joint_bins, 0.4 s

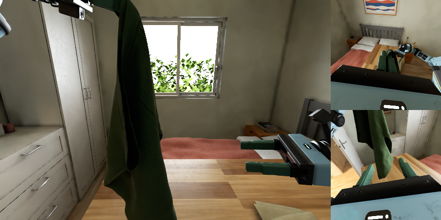R joints 80 62 -30 113 124 -50 139, 510 -198 357, 34 92 -19, 94 -32 11, 70. L joints 149 27 -65 53 137 -72 139, 554 87 678, 21 -95 -23, -97 -16 -20, 3. Torso joints 397. Base. Head 0 15. Camera 211 0 550, 97 0 -26, 0 -100 0

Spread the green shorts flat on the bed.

128 128 128 128 128 128 128 163 128 128 128 128 128 128 128 1 128 128 128 128 128 128
